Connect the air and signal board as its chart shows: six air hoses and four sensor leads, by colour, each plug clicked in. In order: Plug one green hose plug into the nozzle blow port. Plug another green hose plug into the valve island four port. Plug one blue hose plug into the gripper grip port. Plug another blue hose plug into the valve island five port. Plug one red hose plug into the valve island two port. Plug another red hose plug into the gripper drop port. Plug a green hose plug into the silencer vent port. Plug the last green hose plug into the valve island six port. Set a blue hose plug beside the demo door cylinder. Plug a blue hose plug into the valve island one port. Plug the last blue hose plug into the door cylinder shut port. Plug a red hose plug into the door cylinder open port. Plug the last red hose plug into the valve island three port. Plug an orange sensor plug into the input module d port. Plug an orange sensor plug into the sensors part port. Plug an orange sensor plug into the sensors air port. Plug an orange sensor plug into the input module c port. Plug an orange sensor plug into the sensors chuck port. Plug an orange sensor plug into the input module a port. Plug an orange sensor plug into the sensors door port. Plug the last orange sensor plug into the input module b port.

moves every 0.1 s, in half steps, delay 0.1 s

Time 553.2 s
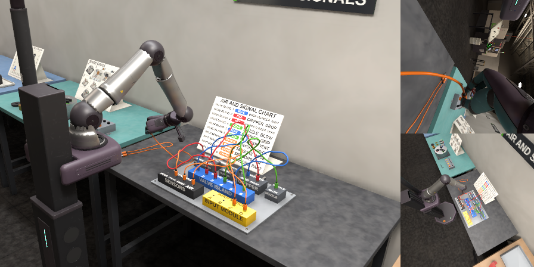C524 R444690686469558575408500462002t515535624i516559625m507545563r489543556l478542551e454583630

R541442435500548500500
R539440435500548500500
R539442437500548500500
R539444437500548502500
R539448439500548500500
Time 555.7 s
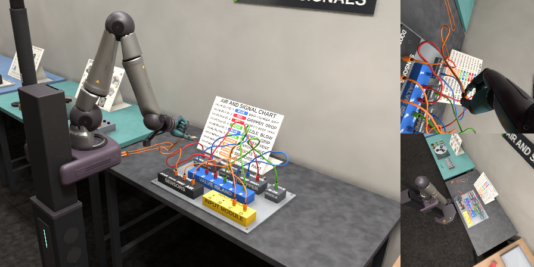C524 R492669622580559515482500598002t515536624i516559625m507545563r489543556l478542551e432553593

R544500445500548498500t502518493i503483493
R546500444500548500500t502516494i503485494
R546498444500548502500t502515495i503486495
R550498442501548504500t502518493i503483493
R553496437501548508500t502521492i503480492
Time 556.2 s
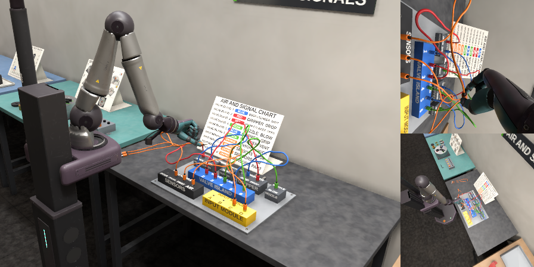C524 R502669610579559487517499599001t515536624i517559625m507545563r489543556l478542551e431553594

R556498431504546514500t502524490i503477490e499498492
R560496428507542519500t503526488i504474488
R558496430512536526500t504528487i503471486
R553494437515528532500t506528487
R544494445518520536500
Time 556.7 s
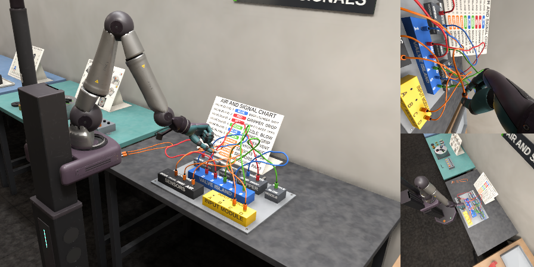C524 R514669595564570468546499589000t514537624i516559625m507545563r489543556l478542551e431552592

R534492454520512535500t506525489i505474488
R527492464520506535500t504517494i503482493m500500499l500500499
R518494475522504535500t502512496i502487495
R511494482522504537500
R505496491524504539500l501500500
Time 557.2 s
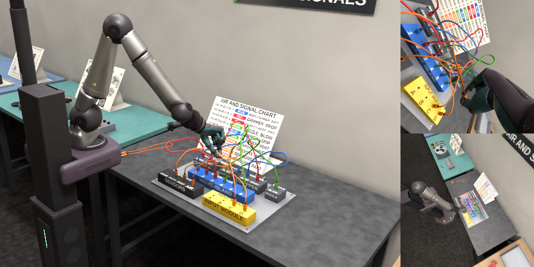C524 R520668587541588476552499585001t516536624i516559625m507545562r489543556l478542550e432553581

R501498496524502541500m500500501
R500500500525502543500
R498500500525502543500
R498500500525504543500
R498498502525504543500
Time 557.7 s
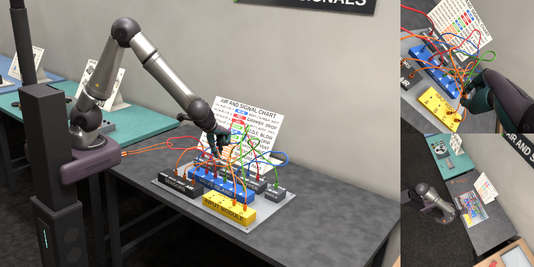C524 R520669588513599492554499584001t517536624i516560625m507545563r489543556l478542550e438556581

R500498502525502543500
R500498502526502540500
R500500502526502540500
R500502502526504540500t499512496
R500506502526504540500e557550473
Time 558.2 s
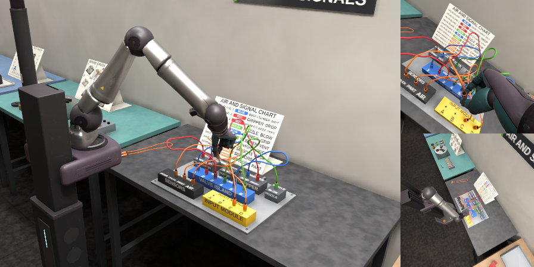C524 R519669589483598511556500583001t517536624i516560625m507545563r489543556l478542550e449563580

R501516504528502540500
R501538504528502540500
R500562502528502538500
R498594502523502533500
R498616500518502526500
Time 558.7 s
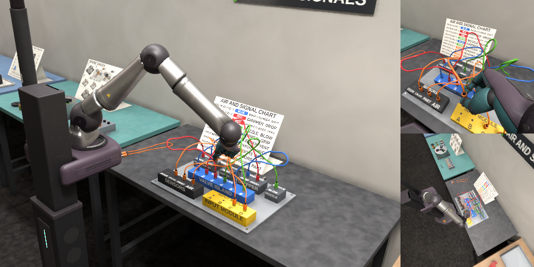C524 R519676590457585530557500582001t515536624i516559625m507545563r489543556l478542550e462576574

R498626500e559598473
R498622500e547590477
R496606501t501516494i503483494e533572481
R496588501t501519493i503481492
R496558501t502519493i503482493
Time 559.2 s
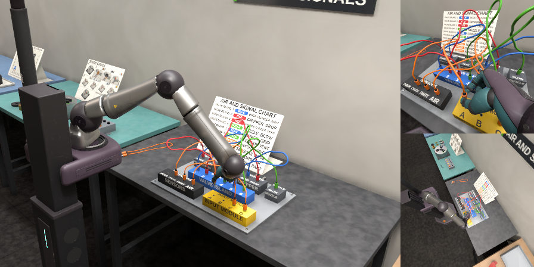C524 R518700591449579536558500582001t515536624i516559625m507545563r489543556l478542550e475596569

Rt501513496i502487496
hold
hold
Rt501514495i502486495
hold
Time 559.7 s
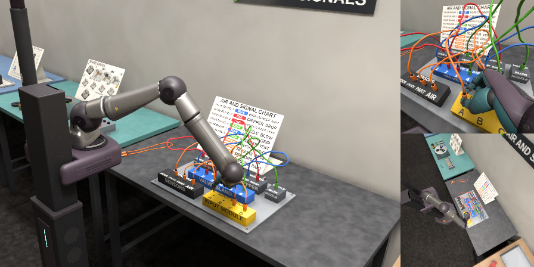C524 R518706591450579535558500582001t515536624i516560625m507545563r489543556l478542550e477601568

hold
hold
R494498503
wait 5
R498508500
R498518500
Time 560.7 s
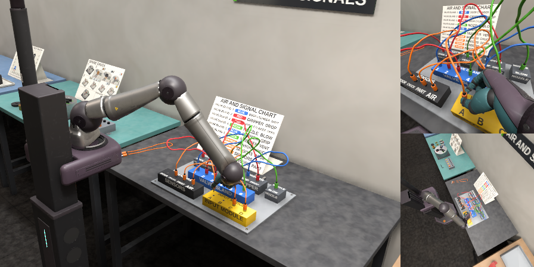C524 R518706591450579536558500582001t515536624i516560625m507545563r489543556l478542550e477601568

R496518501
hold
hold
hold
R498498498
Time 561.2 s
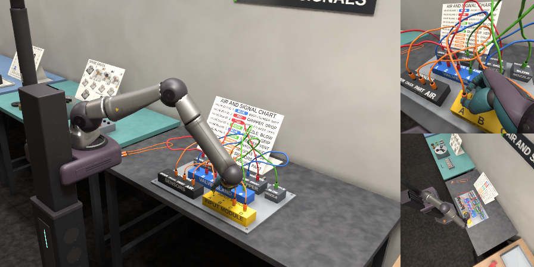C524 R518708591450579535558500582001t515536624i516560625m507545563r489543556l478542550e477602568

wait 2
R498502498
R498504498
R498508498
R498508498
R498510500
R498510500
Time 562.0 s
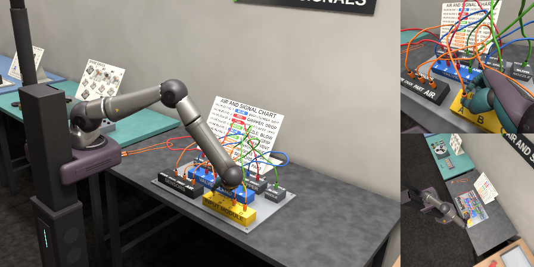C524 R518710591450579535558500582001t515536624i516560625m507545563r489543556l478542550e478604568

R496508501
Rt501515495i503484495
Rt501518493i503481493
Rt502521492i504478491
Rt502525490i505475489
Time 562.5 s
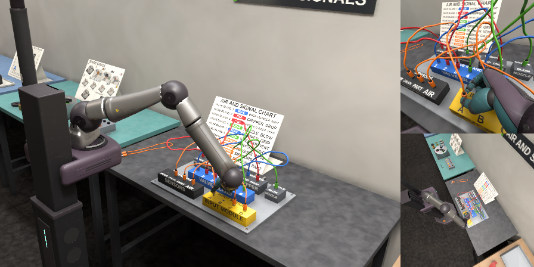C524 R518711591450579536558500582001t516536624i516559626m507545563r489543556l478542550e478605568

Rt502527488i505473487
R496504499t504533484i507468483
R495504497i507467482
R495508497t504533483
R495512495
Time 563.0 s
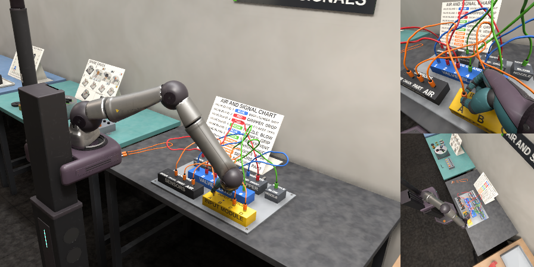C524 R518711591450579536558500582000t516537624i516559625m507545563r489543556l478542550e478605568

R493516495
R493518493
R491520493
R491522493
R489524494
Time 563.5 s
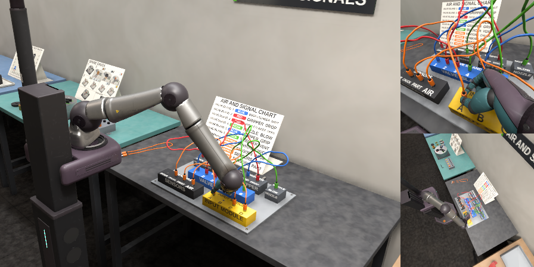C524 R518712590450579536558499582000t517538624i516559625m507545563r489543556l478542550e479606567

R489522494
R489520494
hold
R491516495
R491510497
R491506497
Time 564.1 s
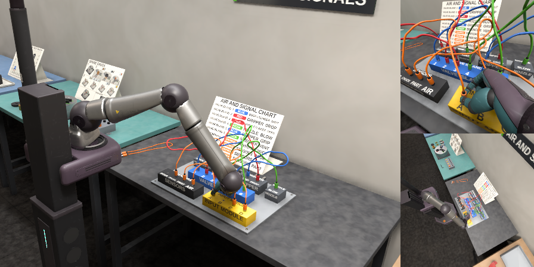C524 R518714590451579536558498582000t518538624i516559625m507545563r489543556l478542550e479607567

R491506497
hold
hold
R494500499
R494496501
R494494501
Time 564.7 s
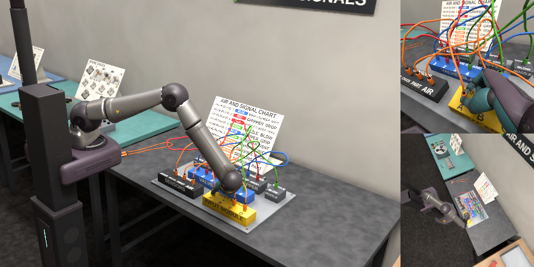C524 R518713590451579536558499582000t517538624i516559625m507545563r489543556l478542550e479607567

hold
R494496499500500502500
hold
hold
R498498500500500500500
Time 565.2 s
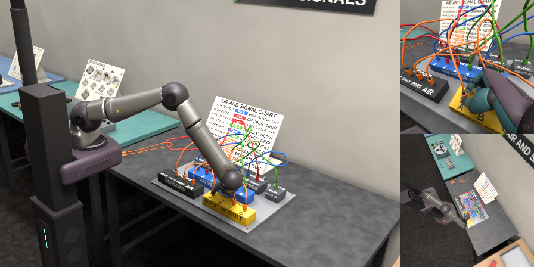C524 R518713590450579536558500582000t516538624i516559625m507545563r489543556l478542550e478606568

hold
hold
hold
Rt503531485i506468484r500500501l500500501
Rt502518492i504480491m500498503r500499504
Rt500500499i501498498m500499508r501498508l501499504
